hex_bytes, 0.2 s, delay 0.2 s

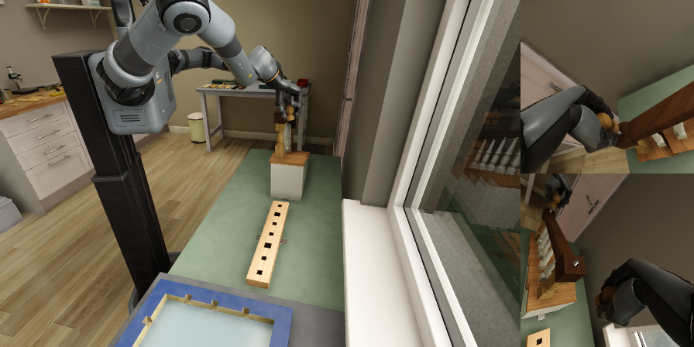R 103 293 932, 13 99 -10, 84 -5 53, 24, tips 17 25 123, 25 66 125, 6 66 125, -13 42 57. L 164 401 1363, 0 100 -1, -100 0 0, 23, tips 16 -25 124, 25 -63 125, 6 -65 124, -14 -43 57. Base. Camera 703, -1 50 86, 100 2 0

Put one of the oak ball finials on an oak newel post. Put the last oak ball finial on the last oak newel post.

96E83974785F8B4916E738008008008008008008008008008008008008057FA813800800800EA4800800800800800800800800800800800800800800800
